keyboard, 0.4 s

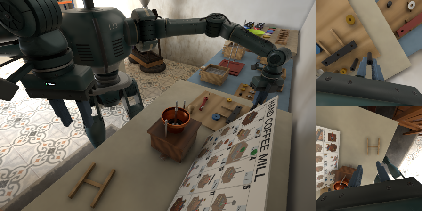R -181 239 255, -1 100 0, -100 -1 9, 40. L 446 439 580, 0 100 1, 100 0 7, 15. Base. Camera 512, -1 62 79, 100 2 0

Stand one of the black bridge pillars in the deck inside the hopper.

L> a36 r64 s21 e3 x15
